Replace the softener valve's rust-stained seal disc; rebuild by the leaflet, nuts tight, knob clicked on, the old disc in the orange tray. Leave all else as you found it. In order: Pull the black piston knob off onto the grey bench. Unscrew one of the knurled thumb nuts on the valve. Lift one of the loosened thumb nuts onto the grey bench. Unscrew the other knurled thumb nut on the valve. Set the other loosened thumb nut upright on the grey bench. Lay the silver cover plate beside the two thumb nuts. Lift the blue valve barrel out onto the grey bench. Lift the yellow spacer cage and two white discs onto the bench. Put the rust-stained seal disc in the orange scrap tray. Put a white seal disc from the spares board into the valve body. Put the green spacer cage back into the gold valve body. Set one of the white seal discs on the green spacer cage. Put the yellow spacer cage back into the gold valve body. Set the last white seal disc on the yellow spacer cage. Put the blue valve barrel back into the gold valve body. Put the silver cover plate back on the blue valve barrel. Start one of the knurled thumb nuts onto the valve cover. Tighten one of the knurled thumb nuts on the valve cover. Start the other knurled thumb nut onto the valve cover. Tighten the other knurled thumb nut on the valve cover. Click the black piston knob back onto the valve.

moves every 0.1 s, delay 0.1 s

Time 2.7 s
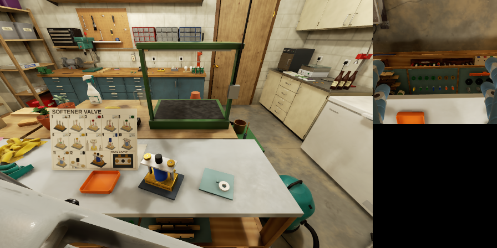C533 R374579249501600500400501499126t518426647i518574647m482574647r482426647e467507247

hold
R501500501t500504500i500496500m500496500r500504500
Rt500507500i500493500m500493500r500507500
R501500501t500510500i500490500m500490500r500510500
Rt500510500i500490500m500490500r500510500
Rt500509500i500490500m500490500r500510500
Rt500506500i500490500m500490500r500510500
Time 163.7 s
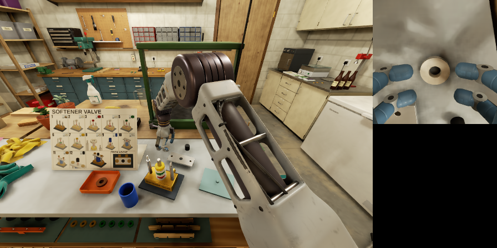C533 R470634397500600500533500595048t518468631i518532631m482532631r482468631e506521326

hold
hold
hold
R499507500t500501500i500498500m500498500r500502500
R498512500t500505500i500495500m500495500r500505500
R499510500i500495500r500505500
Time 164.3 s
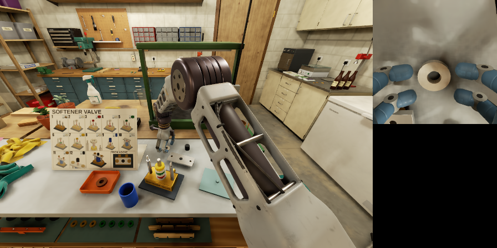C533 R470637397500600500533500595047t518468631i518531631m482531631r482469631e505523327

R500503499i500495500m500495500r500505500
Rt500505500i500495500m500495500r500505500
Ri500495500m500495500r500505500
Ri500495500m500495500r500505500
Rt500502500i500495500m500495500r500505500
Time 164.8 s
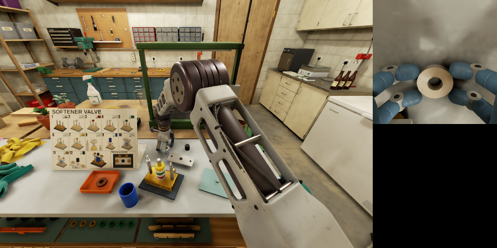C533 R470638397500600500533500595031t518476631i518523631m482523630r482477631e505524327

Rt500503500i500495500m500495500r500505500
Rt500499500i500499500m500499500r500501500
Rt500501499i500497498m500497498r500503498
Rt500503498i500493496m500494497r500506497
R500496500t500505498i500492496r500507497
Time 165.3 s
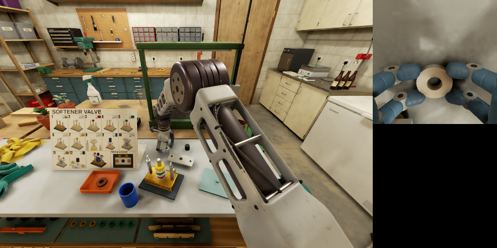C533 R470638397500600500533500595028t518476631i518520631m482520630r482480631e505524327

R500490500r500507497
R500481499
R500474498
R500463492
R500456485
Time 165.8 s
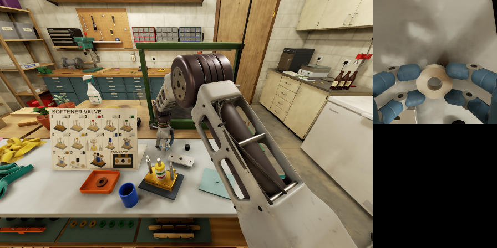C533 R470630396500600500533500595028t518477631i518520631m482519630r482480631e507517323

R501453477
R501458471
R502462465
R502467460
R502472455
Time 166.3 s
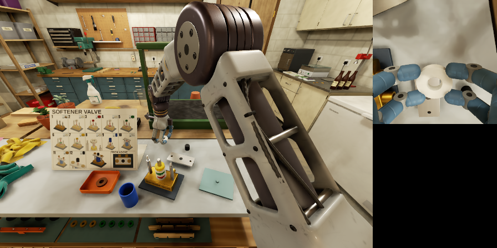C533 R471608381500600500533500595028t518477631i518520631m482519630r482480631e512499306

R502477453
R502482451
R502486450
R502491450
R502496454
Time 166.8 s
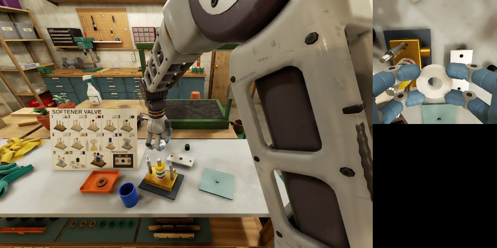C533 R472597356500600501533499595028t518477631i518520631m482519630r482480631e518485287

R501502465
R501506478
R501506490
R500502497
hold
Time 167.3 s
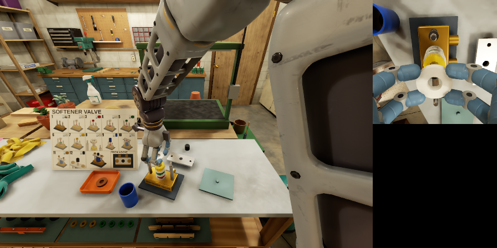C533 R473599343500600500533500595028t518477631i518520631m482519630r482480631e519482281

hold
R500502501
R501505501
R501509500
R501511500
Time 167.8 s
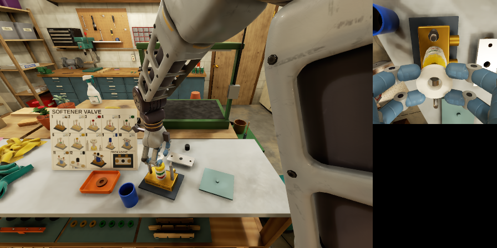C533 R473601343500600500533500595028t518477631i518520631m482519630r482480631e519483282

R500513500
R500515500
R500517500
R500516500
R500510500
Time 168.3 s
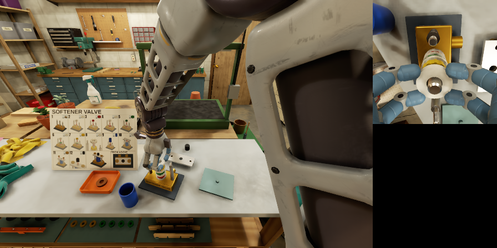C533 R473609343500600500533500595028t518477631i518520631m482519630r482480631e516485286

hold
R500500500
hold
Rt500503498i500494497m500497499r500505497
R500501500t500501499i500498499m500499499r500502499
Rt500499500i500501500m500501500r500499500
hold
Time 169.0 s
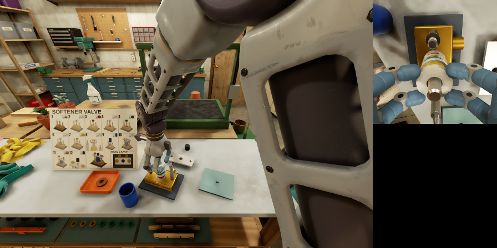C533 R473610343500600500533500595028t518476630i518521631m482520630r482480630e515485286

Rt500499500i500501500m500501500r500499500
Rt500498500i500501500m500501500r500498500
R500499500t500496500i500504500m500503500r500496500
R500494500t500494500i500508500m500508500r500492500
R500486500t500496500m500508500
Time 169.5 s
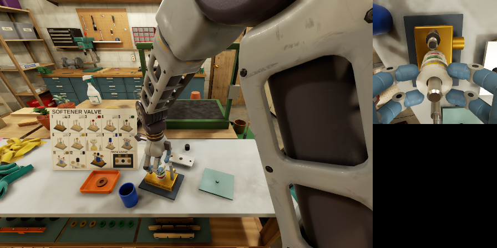C533 R473609343500600500533500595035t518473630i518524631m482522630r482476631e516485286

R500476500r500495500
R500469500
R500470500
R500478500
R500488500
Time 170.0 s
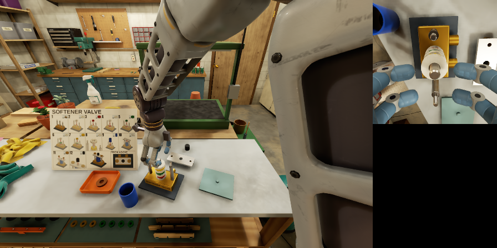C533 R473597343500600500533500595044t518470630i518530631m482529630r482470631e520482280

hold
hold
hold
Rt500499502i500502502m500502503r500498502
Rt500490510i500511510m500512511r500489510
Rt500478515i500527516m500527516r500473516
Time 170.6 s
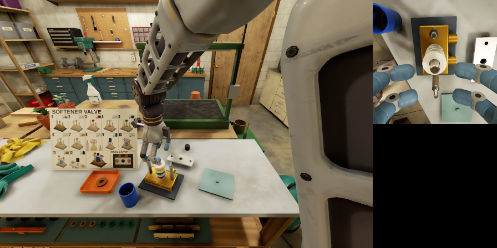C533 R473595343500600500533500595051t518467634i518533634m482533634r482467634e521481279

Rt501463513i500533513m500533513r500467513
Ri500528506m500527506r500472506
Rt500481500i500519500m500519500r500481500
Rt500492498m500510499
Rt500496499
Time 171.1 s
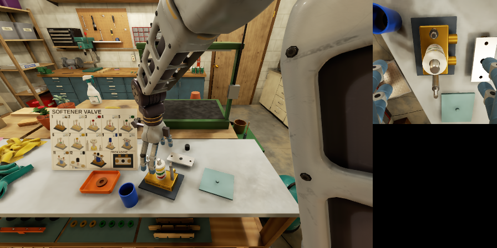C533 R473595343500600500533500595126t518428646i518573647m482573646r482427646e521481279

Rr500499500
hold
hold
R491493495t500506500i500496500m500495500r500505500
R482486488t500510500i500492500m500492500r500508500
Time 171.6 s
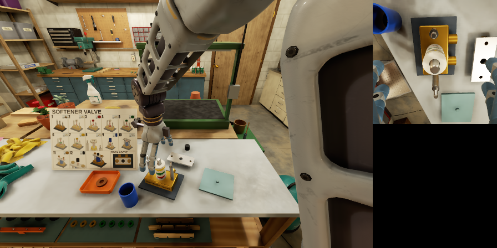C533 R472594342500600500533500595126t518428647i518573646m482573646r482427646e520481279

R475481482t500512500i500490500m500490500r500510500
R471482479t500510500i500490500m500490500r500510500
R467488476t500507500i500490500m500490500r500511500
R466495476t500505500i500489500m500489500r500511500
R468506477t500504500i500489500m500489500r500511500
